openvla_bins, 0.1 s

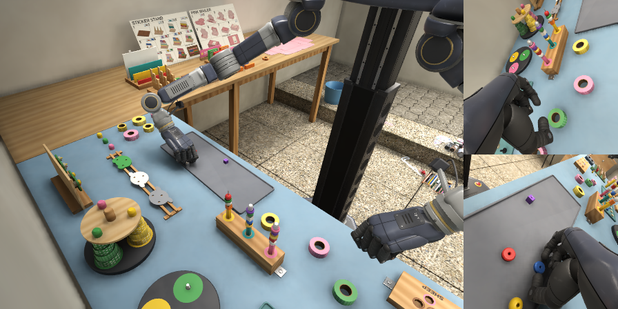R -169 23 1006, 1 80 60, 81 35 -47, 14, tips 18 26 107, 17 68 108, 6 43 74, -10 40 66, -21 39 59. L 295 198 562, -3 78 62, 99 9 -7, 11, tips 18 -29 106, 17 -65 108, 7 -44 74, -10 -40 66, -22 -39 60. Base. Camera 1444, 0 -79 -62

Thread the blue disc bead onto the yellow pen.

128 128 128 128 128 128 18 128 128 128 128 127 128 128 128 128 128 128 128 128 128 128 128 128 128 128 128 128 29 128 128 128 128 128 128 128 128 128 128 128 128 128 128 128 128 128 128
